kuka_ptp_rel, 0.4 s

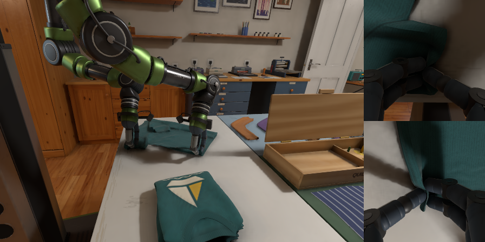R joints -16 22 52 -20 -105 -32, 517 -132 15, 4 4 -100, 66 75 5, 0, tips 0 -7 141, 12 8 144, -12 9 143. L joints -39 -12 92 36 -68 104, 293 -21 15, 1 5 -100, -26 -96 -5, 0, tips 0 7 140, 12 -7 143, -12 -8 143. Torso joints 768. Base. Camera 283 -655 362, 29 88 -37, 95 -30 3

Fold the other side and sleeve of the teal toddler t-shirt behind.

R: PTP_REL {A1 -0.23, A2 1.03, A3 -2.09, A4 0.21, A5 0.88, A6 0.56}
R: SET_thumb({thumb_x 0.0, thumb_y 2.8, thumb_z -0.3})
R: SET_index({index_x 0.0, index_y -2.9, index_z -0.2})
R: SET_middle({middle_x 0.0, middle_y -2.2, middle_z 0.9})
L: PTP_REL {A1 0.65, A2 -0.03, A3 -0.27, A4 0.19, A5 -0.17, A6 -0.73}
L: SET_thumb({thumb_x 0.0, thumb_y -1.7, thumb_z -0.9})
L: SET_index({index_x 0.0, index_y 2.1, index_z -0.4})
L: SET_middle({middle_x 0.0, middle_y 2.7, middle_z 0.5})
